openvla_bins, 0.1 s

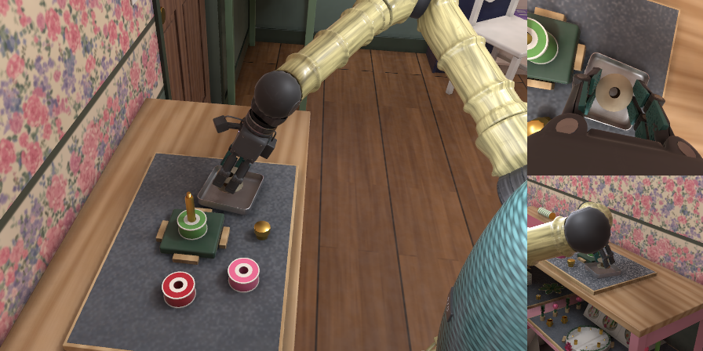R -73 -5 996, -43 63 65, 20 -64 74, 54. Camera 730, 2 -75 -66

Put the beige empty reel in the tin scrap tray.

128 132 131 128 128 128 114
